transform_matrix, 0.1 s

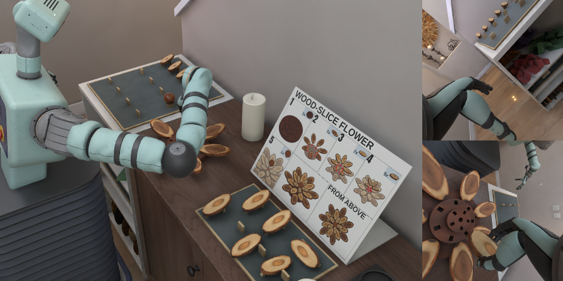R 514 -163 937, 44 0 -90, -39 90 -19, 38, tips 12 11 105, 19 62 105, 3 62 105. L 179 491 808, 0 0 -100, -100 0 0, 81, tips 13 10 103, 18 -89 104, 3 -90 105. Base. Camera -80 -1259 1816, 40 67 -62, 85 -52 -1
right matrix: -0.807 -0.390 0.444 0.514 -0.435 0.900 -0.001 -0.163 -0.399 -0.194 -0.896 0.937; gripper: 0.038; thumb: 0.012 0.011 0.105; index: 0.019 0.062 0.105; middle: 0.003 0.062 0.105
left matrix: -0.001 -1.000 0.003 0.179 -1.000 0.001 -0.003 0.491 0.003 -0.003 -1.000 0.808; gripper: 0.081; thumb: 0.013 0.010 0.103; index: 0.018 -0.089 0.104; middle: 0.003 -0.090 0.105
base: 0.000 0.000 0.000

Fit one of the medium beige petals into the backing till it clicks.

right matrix: -0.788 -0.409 0.460 0.521 -0.457 0.889 0.009 -0.143 -0.413 -0.203 -0.888 0.922; gripper: 0.024; thumb: 0.015 0.040 0.098; index: 0.018 0.043 0.100; middle: 0.004 0.052 0.102
left matrix: -0.001 -1.000 0.004 0.179 -1.000 0.001 -0.005 0.491 0.005 -0.004 -1.000 0.808
